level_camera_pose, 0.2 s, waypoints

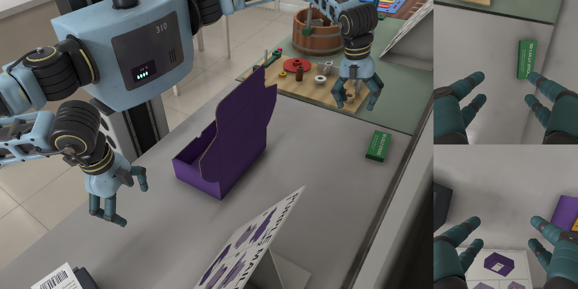R -231 521 416, 5 99 13, 40 -14 91, 67, tips 19 -42 131, 19 42 131, -19 42 131, -19 -42 131. L 339 544 736, 16 98 -11, 84 -19 -50, 58, tips 19 37 131, 19 -37 131, -19 -37 131, -19 37 131. Base. Camera 1486, -6 67 74, 100 8 0
R442630354505599513540486591067t500500500i500500500m500500500r500500500 L585636434516598489584481450058t500500500i500500500m500500500r500500500 B500500500

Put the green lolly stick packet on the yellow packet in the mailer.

R442630354505599513539486591067i500501500 L593640428515598489584481450058m500499500
